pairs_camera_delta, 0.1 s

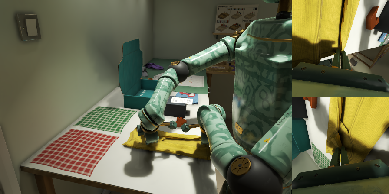R 7 164 829, -6 49 87, 22 86 -46, 6. L 250 170 822, 18 51 84, 18 -86 48, 5. Base. Camera 1266, 0 -93 -37

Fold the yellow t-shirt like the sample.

R: position x=+0 y=-1 z=+1 grip=+12 | L: position x=+0 y=-1 z=+3 grip=+14 | base forward=+0 left=+0 turn_left=+0.0
